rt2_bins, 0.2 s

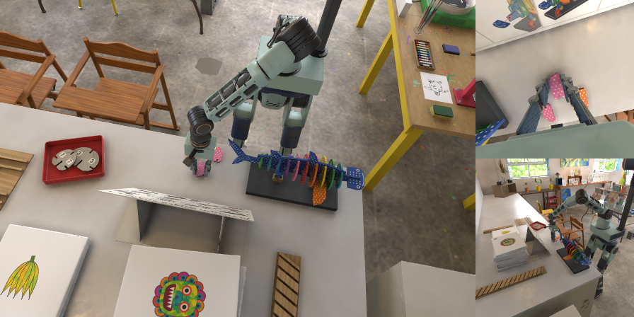R 494 -234 31, 1 0 -100, -1 -100 0, 29. Base. Camera 1120 -94 1100, -55 -1 -83, -15 98 9

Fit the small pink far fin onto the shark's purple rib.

0 128 130 155 128 128 128 222 128 128 128
